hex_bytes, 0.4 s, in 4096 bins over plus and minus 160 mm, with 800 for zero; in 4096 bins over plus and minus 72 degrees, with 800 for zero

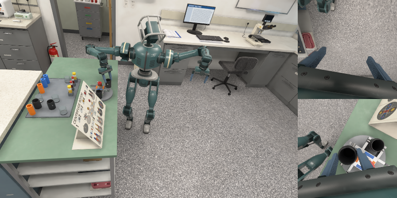R -246 868 1200, 25 94 -22, -66 0 -75, 50. L 521 749 1167, 0 100 0, 100 0 -9, 110. Base. Camera 1034, 9 65 75, 99 -13 0

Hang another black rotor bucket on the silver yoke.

7F97EC8297FA8107EEA32800800800800800800000800800800
